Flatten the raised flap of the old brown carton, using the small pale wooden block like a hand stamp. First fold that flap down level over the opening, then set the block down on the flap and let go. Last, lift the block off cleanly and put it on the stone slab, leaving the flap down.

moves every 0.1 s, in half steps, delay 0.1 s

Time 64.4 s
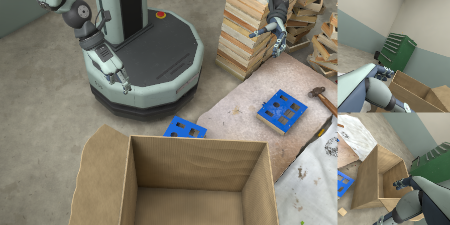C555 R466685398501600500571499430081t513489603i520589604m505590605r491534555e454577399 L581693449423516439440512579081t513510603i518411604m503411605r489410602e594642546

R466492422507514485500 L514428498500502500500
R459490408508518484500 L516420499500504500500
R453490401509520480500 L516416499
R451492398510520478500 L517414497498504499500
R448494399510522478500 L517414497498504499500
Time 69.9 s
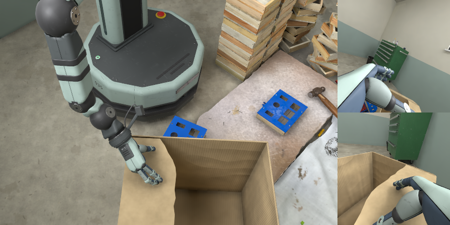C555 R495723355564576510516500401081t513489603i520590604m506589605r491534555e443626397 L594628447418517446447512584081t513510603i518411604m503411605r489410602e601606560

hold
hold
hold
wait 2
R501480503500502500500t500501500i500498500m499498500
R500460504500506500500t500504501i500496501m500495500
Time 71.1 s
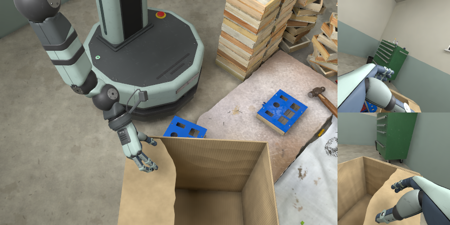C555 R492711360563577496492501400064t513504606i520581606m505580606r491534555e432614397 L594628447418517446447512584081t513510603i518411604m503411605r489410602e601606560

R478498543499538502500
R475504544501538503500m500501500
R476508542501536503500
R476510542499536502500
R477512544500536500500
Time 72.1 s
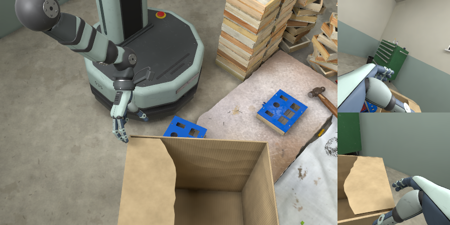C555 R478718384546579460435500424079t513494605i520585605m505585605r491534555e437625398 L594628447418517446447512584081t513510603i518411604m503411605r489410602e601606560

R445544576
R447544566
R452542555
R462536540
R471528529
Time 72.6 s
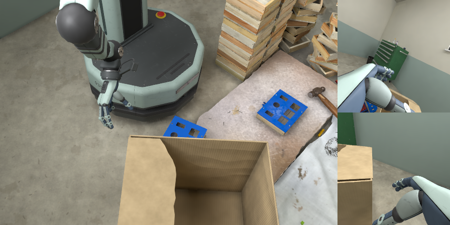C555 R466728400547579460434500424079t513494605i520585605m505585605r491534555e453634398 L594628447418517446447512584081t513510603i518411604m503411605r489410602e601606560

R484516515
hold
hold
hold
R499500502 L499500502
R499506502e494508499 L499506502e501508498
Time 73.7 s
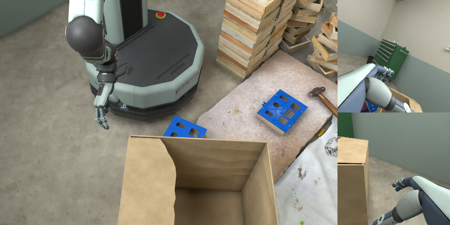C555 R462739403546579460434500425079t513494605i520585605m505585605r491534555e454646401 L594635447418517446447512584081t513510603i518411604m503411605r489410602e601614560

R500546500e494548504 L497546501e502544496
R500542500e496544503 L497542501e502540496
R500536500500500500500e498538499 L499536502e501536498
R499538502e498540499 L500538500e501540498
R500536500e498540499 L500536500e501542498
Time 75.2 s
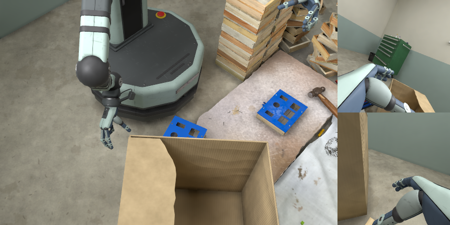C555 R462770403546579460434500425079t513494605i520585605m505585605r491534555e454676401 L594666447418517446447512584081t513510603i518411604m503411605r489410602e601643559

R500538500e498538499 L498538499e501540498
R500536500e499538497 L497534501e501540498
R499542502e498542499 L499540502e501542498
R499542502e497544501 L499544502e501544498
R500538500e500540500 L500538500e501542498
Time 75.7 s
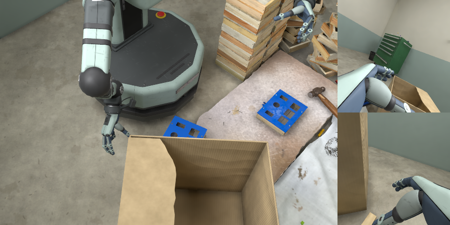C555 R462781403546579460434500425079t513494605i520585605m505585605r491534555e454687401 L594677447418517446447512584081t513510603i518411604m503411605r489410602e601654559

R500538500e500540500 L499538502e501542498
R500540500e497542501 L499540502e501542498
R500538500e497540501 L497538501e501540498
R500536500e498538499 L500534500e501538498
R500538500e498540499 L500538500e501540498
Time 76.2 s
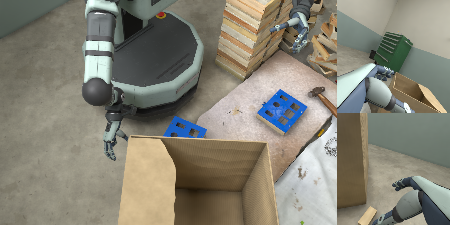C555 R462793403546579460434500425079t513494605i520585605m505585605r491534555e454700401 L594689447418517446447512584081t513510603i518411604m503411605r489410602e601667559

R498538499e498538499 L500538500e501540498
R497536501e499536497 L497534501e500538500
R500528500e503532495 L497528501e499536502
R500520500e502526496 L499520502e500528500
R500512500e498518499 L500510500e500516500
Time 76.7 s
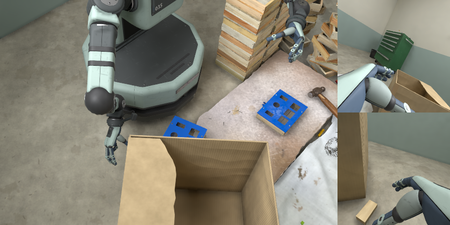C555 R462802403546579460434500425079t513494605i520585605m505585605r491534555e454709400 L594698447418517446447512584081t513510603i518411604m503411605r489410602e601677560

Re497506501
L499502502
hold
hold
hold
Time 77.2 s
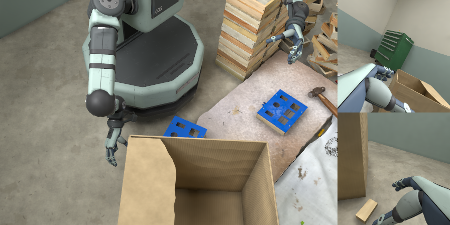C555 R462803403546579460434500425079t513494605i520585605m505585605r491534555e454710401 L594699447418517446447512584081t513510603i518411604m503411605r489410602e601677560

R518522491
R533544480
R539560472
R541564468498498499500
R532558473
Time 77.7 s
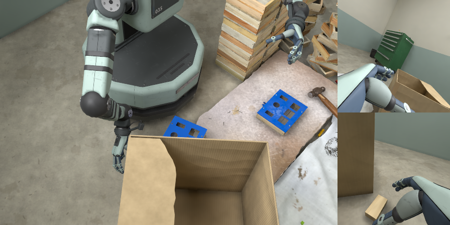C555 R470815398546579460434500425079t513494605i520585605m505585605r491534555e448718405 L594699447418517446447512584081t513510603i518411604m503411605r489410602e601677560

R522544481500500500500
R511524492
hold
hold
hold
R500502500t500503500i500496500m500497500
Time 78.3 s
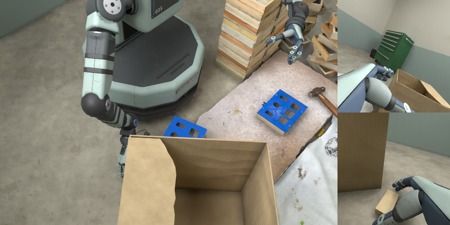C555 R473821395546579460434500425079t513494605i520585605m505585605r491534555e448722408 L594699447418517446447512584081t513510603i518411604m503411605r489410602e601677560

R500506500t500506501i500496501
R500510500t500520502i499490502m500490500r500500498
R500510500t500501500i500499500m500499500r501500500
R500510500t500508501i500495501m500495500r500500499
R500498500t500491498i501503499m500503500r500500501
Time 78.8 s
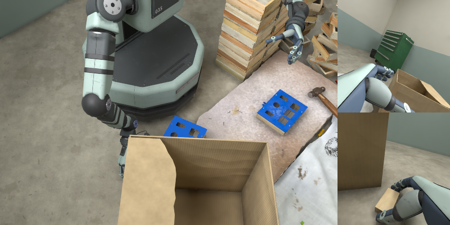C555 R473823395546579460434500425061t513504606i519579606m506578605r492534555e448724409 L594699447418517446447512584081t513510603i518411604m503411605r489410602e601677560

Rm499504500
Ri500503499
Rm500501500
Rt500499500
hold
Rt500502500m500498500
Rt500506500i500496500m500495500
R500498500t500509500i500492500m500492500
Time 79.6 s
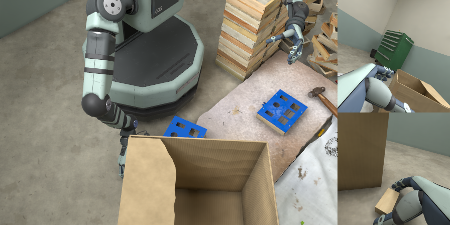C555 R473823395546579460434500425070t513498605i520581606m505580605r492534555e448723409 L594699447418517446447512584081t513510603i518411604m503411605r489410602e601677560

Rt500511500i500490500m500490500
R500498500t500511500i500489500m500489500
Rt500502500i500500499m500499500
Rt500506500i500499500m500498500r500500499
Rt501512499i500498500m500497499r500500497
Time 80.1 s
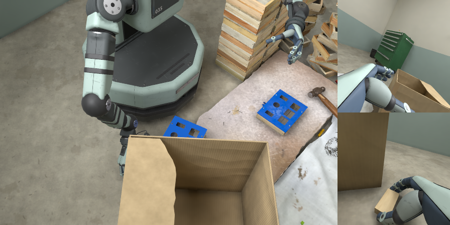C555 R473823395546579460434500425052t513507605i520571605m505571605r492534555e448723409 L594699447418517446447512584081t513510603i518411604m503411605r489410602e601677560

Rt501513499i500495500m500495499
Rt501513499i499493500m500492499
Ri499492500m500491499r500500498
Rt500513499r500500498
Rr500500498
hold
R502500501r500500498
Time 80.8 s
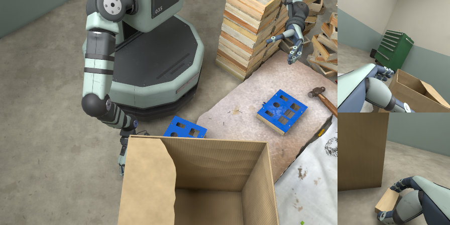C555 R473823395546579460434500425050t513508605i520571605m506571605r492534551e448723409 L594699447418517446447512584081t513510603i518411604m503411605r489410602e601677560

hold
hold
R500480500r500501498
R498458499
R494440495
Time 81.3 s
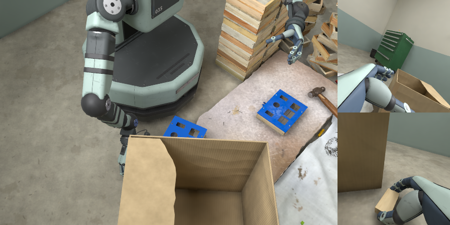C555 R473819395546579460434500425050t513508605i520571605m506571605r492534548e447720407 L594699447418517446447512584081t513510603i518411604m503411605r489410602e601677560

R489426490
R479414484r500501499
R467408476
R459406470
R454408465
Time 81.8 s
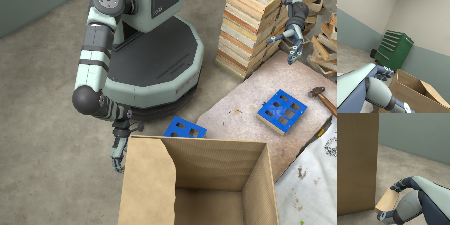C555 R467796390546579460434500424050t513508605i520571605m506571605r492536547e446699397 L594699447418517446447512584081t513510603i518411604m503411605r489410602e601677560

R449412463500500500500
R445414461
R442416460
R438418458
R438416453e580456509
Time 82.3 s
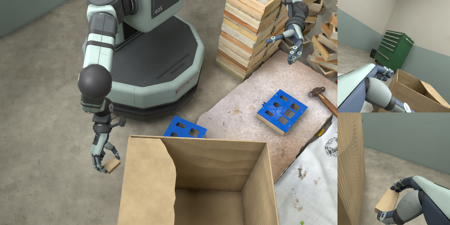C555 R452773379547579461435501424050t513508605i520571605m506571605r492536547e462675394 L594699447418517446447512584081t513510603i518411604m503411605r489410602e601677560

R443414451e554464512
R452410451e532452513
R465408453e520438514
R479406450
R497406450498496499500
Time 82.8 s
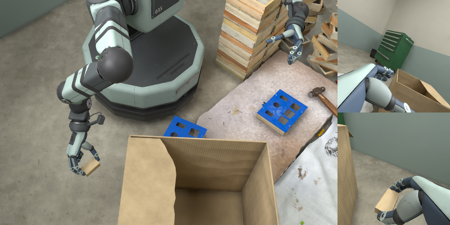C555 R442748366546579461435500424050t513508605i520571605m506571605r492536547e471660397 L594699447418517446447512584081t513510603i518411604m503411605r489410602e601677560

R517408453498484499500
R536412455498472499500
R553424461500464500500
R566434467500462500500e524464524
R577444472498462499500e528474524
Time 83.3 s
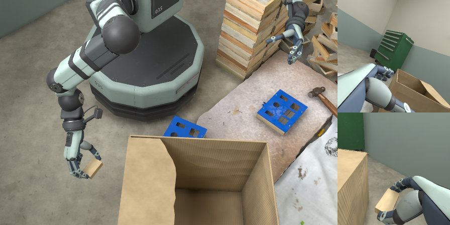C555 R451728356554579472453500412050t513508605i520571605m506571605r492536547e475646404 L594699447418517446447512584081t513510603i518411604m503411605r489410602e601677560

R584450475498464499500e521464530
R590452478500472500500e528458539
R594454478500482500500
R597464477500490500500
R592476479
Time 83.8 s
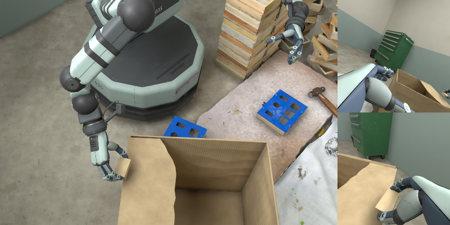C555 R475715350559579486477500403050t513508605i520571605m506571605r492536547e484637413 L594699447418517446447512584081t513510603i518411604m503411605r489410602e601677560

R576500484
R556522489
R529534494
R510532498
R498520499
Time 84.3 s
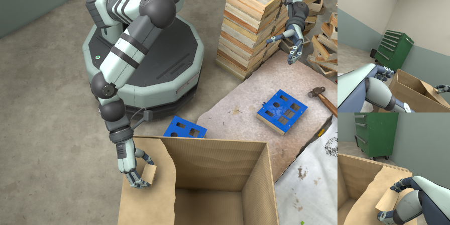C555 R491719346559579486477500403050t513508605i520571605m506571605r492536547e496641418 L594699447418517446447512584081t513510603i518411604m503411605r489410602e601677560

R497508501
hold
hold
hold
R499502502
R500508500
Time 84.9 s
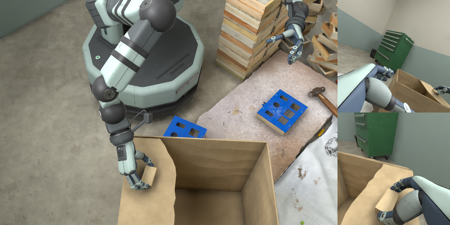C555 R491721346559579486477500403050t513508605i520571605m506571605r492536547e496642418 L594699447418517446447512584081t513510603i518411604m503411605r489410602e601677560

R500510500e507514494
R497510501
R500498500
R500498500
hold
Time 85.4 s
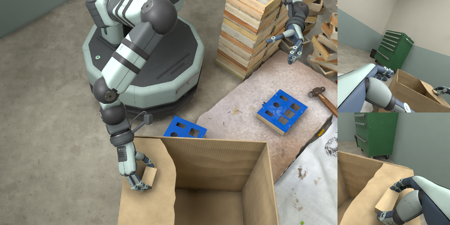C555 R491722346559579486477500403050t513508605i520571605m506571605r492536547e497643417 L594699447418517446447512584081t513510603i518411604m503411605r489410602e601677560

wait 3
R497498501t501511499i500495500m499494499
Rt500504500i500498500m500498500
R499496502t500499500i500501500m500501500
hold
R500494500t500499500i500501500m500501500
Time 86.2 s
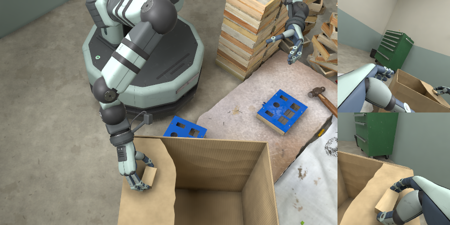C555 R491721346559579486477500403053t513506605i520573605m506572605r492536547e497642417 L594699447418517446447512584081t513510603i518411604m503411605r489410602e601677560

R498492499i500501500m500501500
R500482500t500498500i500503500m500503500
R499472502t500493500i500506500m500506500r500499502
R499464502t500492500i500508500m500508500r500499504
R500466500t500493500i500505500r500498505
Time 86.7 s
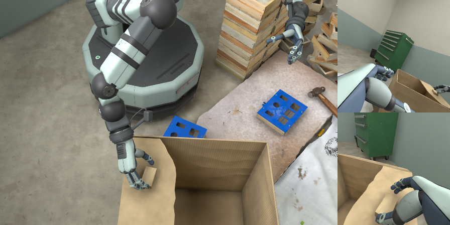C555 R491716346559579486477500403065t513501605i520578606m506578605r492535548e496639420 L594699447418517446447512584081t513510603i518411604m503411605r489410602e601677560

R500478500i500503500r500499505
Rr500500505
Rr500500504
hold
R498502499
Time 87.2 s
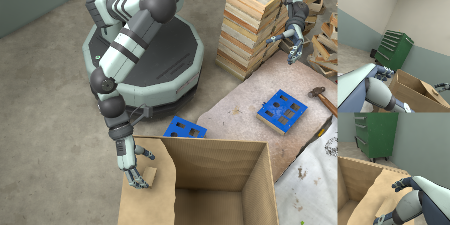C555 R491713346559579486477500403071t512497605i520581606m506581605r492534555e496637421 L594699447418517446447512584081t513510603i518411604m503411605r489410602e601677560

R498520499
R499538502t500501500i500499500m500498500
R499538502t500505500i500496500m500495500
R497526501t500508500i500492500m500492500
R499514502t500510500i500490500m500490500
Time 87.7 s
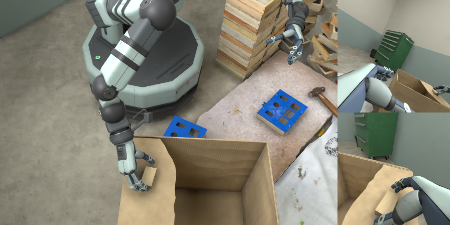C555 R491721346559579486477500403063t513501605i520577606m506577605r492534555e496642417 L594699447418517446447512584081t513510603i518411604m503411605r489410602e601677560

Rt500511500i500489500m500489500
Rt500501500i500501500m500499500
Rt500505500i500499500m500498500r500500499
Rt501511500i500498500m499497499r500500497
Rt501513499i499495500m499494499
Rt501513499i499494500m500492499
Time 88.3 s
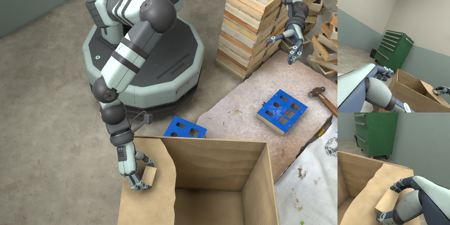C555 R491721346559579486477500403051t513508605i520572606m505572605r492534554e496642417 L594699447418517446447512584081t513510603i518411604m503411605r489410602e601677560

Rt500512499i499493500r500500498
R498496499r500500498
R500480500r500500498
R502464505r500500498
R513452524500498500500
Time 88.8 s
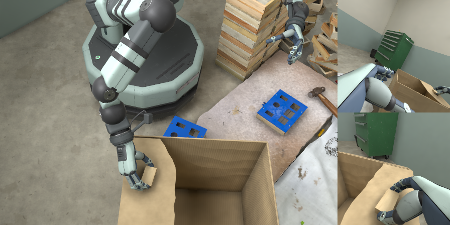C555 R491719346559579486477500403050t513508605i519571606m506571605r492534551e496639419 L594699447418517446447512584081t513510603i518411604m503411605r489410602e601677560

R525450545500494500500r500501498
R538458566500486500500e520470551
R546470581500476500500e515474549
R551480590500470500500r500501498e508474544
R552488593501466498500e503476537
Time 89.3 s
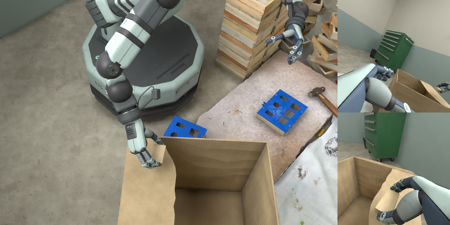C555 R500709362560579493490499400050t513508605i519571606m506571605r492535548e500631432 L594700447418517446447512584081t513510603i518411604m503411605r489410602e601677560

R552496593501464498500e491472529
R553502591501462498500e479466526
R554510587500462500500e473466516
R554520583502462501500e484482506
R555528576503462499500e490496493
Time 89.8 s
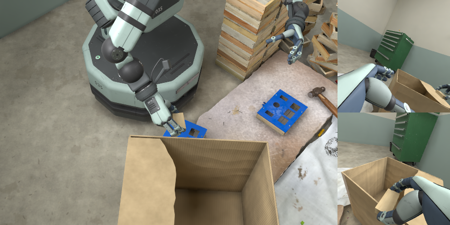C555 R513709385560579512520499402050t513508605i519571606m506571605r492535547e497624438 L594699447418517446447512584081t513510603i518411604m503411605r489410602e601677560

R556538570501462498500e493506481
R556544566501462498500e506520474
R554552560500462500500
R554560554500464500500
R554566549501464498500
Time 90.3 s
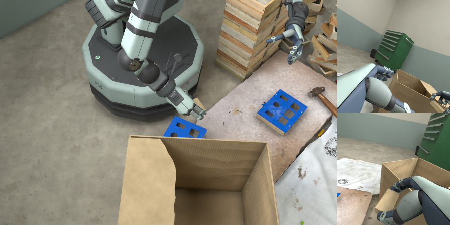C555 R530722406550580534556500417050t513508605i519571606m506571605r492535547e499630432 L594699447418517446447512584081t513510603i518411604m503411605r489410602e601677560

R554572545501464498500
R554576541500464500500
R553580538500464500500
R554584536500464500500t499513499i501494500r500501500e539588483
R553588533500466500500e536590488
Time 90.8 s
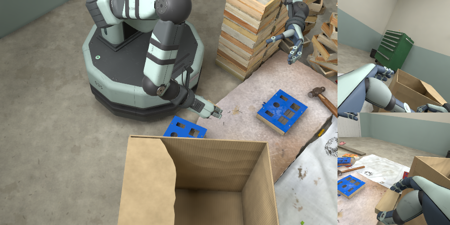C555 R545743418536579549580500441050t513508605i519571606m506571605r492535547e509649426 L594699447418517446447512584081t513510603i518411604m503411605r489410602e601677560

R552590531500470500500e532590493
R549592527498476499500e526590497
R546592528498480499500e519590498
R545594527e514588502
R541594526500498500500e512588508 Le501500498
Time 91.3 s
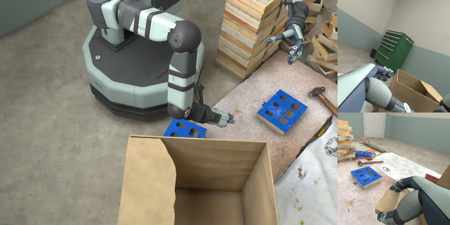C555 R558768426523579556592500462050t511508605i521571606m506571606r492536547e515673425 L594699447418517446447512584081t513510603i518411604m503411605r489410602e601677560

R539596525t502513499
R536596523
R531596519
R525594514
R515584507
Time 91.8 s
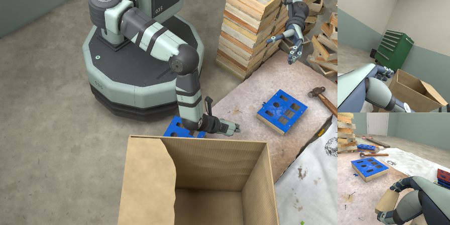C555 R567792432523579557593501462050t512508605i521571606m506571606r492536547e515694427 L594699447418517446447512584081t513510603i518411604m503411605r489410602e601677560

R507572503
R502554501
R500538500
R500520500
hold
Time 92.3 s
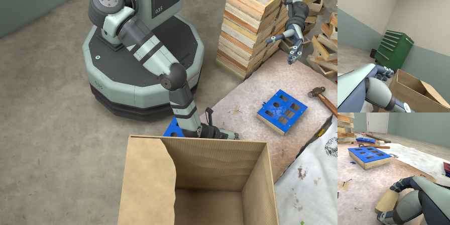C555 R570810434523579557592500462050t512508605i521571606m506571606r492536547e507715429 L594699447418517446447512584081t513510603i518411604m503411605r489410602e601677560

R500498500
hold
hold
R500504500
R500508500t502513499i498494500
R498510499
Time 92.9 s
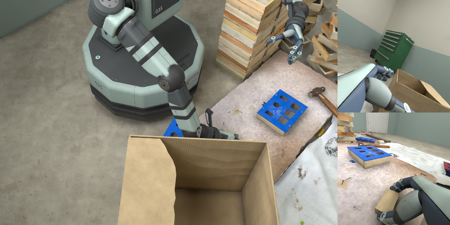C555 R570811434523579557592500462050t512508605i521571606m506571606r492536547e506716430 L594699447418517446447512584081t513510603i518411604m503411605r489410602e601677560

R498510499
R499510502
R500496500
R497496501
hold
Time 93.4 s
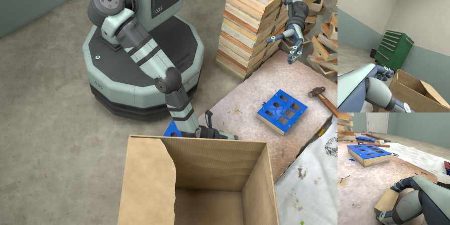C555 R570812433523579557592500462051t514507605i519571606m506570605r492536547e505718430 L594699447418517446447512584081t513510603i518411604m503411605r489410602e601677560

hold
Rt499513499i500495499m499493499
hold
Rt499509499i500496499m499496499
R499496502t500502500i500499500m500499500
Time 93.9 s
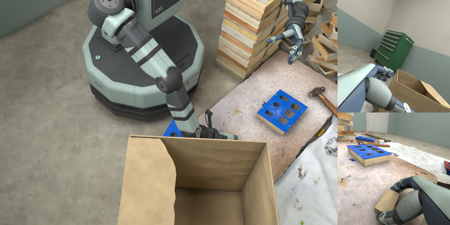C555 R570812434523579557592500462051t513507605i519571605m505570605r492536547e505718430 L594699447418517446447512584081t513510603i518411604m503411605r489410602e601677560

Rt501500500i500500501m501500500
R500496500t501499500i500501501m501501500
R500496500t501499500
R500494500t500499500i500501500m500501500
R500488500t500496500i500504500m500504500
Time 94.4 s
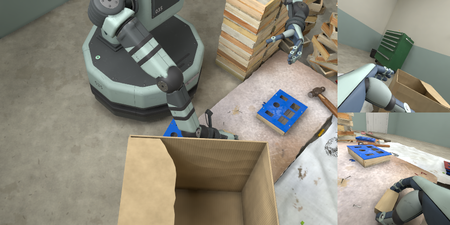C555 R570812434523579557592500462054t514505605i519572606m506572605r492536547e505717430 L594699447418517446447512584081t513510603i518411604m503411605r489410602e601677560

R500478500t500493500i500508500m500508500r500499503
R498464499t499493500i500508500m499508500r500499504
R495446496i500505499m499506500r500499504
R495430487r500499505
R491418476r500499504
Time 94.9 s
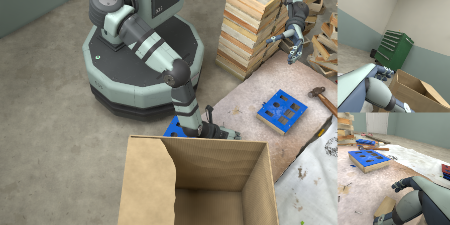C555 R569800432523579556592500462070t513498605i519581606m505581605r492535551e512703427 L594699447418516446447512584081t513510603i518411604m503411605r489410602e601677560

R488410470r500499504
R486410465
R487422465
R488442473
R491462482
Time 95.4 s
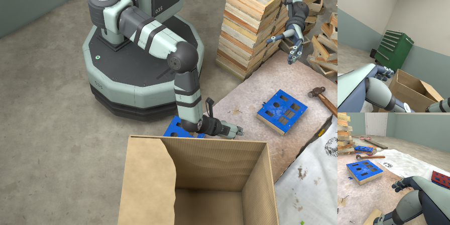C555 R566781424523579556592500462071t513497605i519581605m505581605r492534555e514685423 L594699447418516446447512584081t513510603i518411604m503411605r489410602e601677560

R495482491
hold
hold
hold
hold
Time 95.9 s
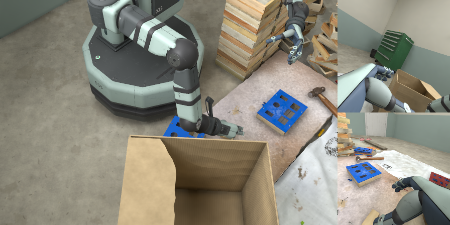C555 R565777422523579556592500462071t513497605i519581605m505581605r492534555e514681422 L594699447418517446447512584081t513510603i518411604m503411605r489410602e601677560

hold
hold
hold
hold
hold
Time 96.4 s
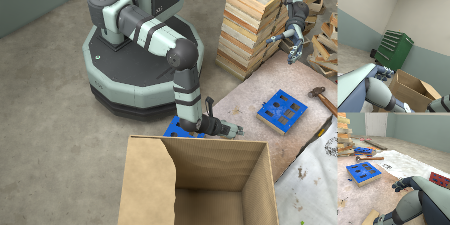C555 R565777422523579556592500462071t513497605i519581605m505581605r492534555e514681422 L594699447418517446447512584081t513510603i518411604m503411605r489410602e601677560

done
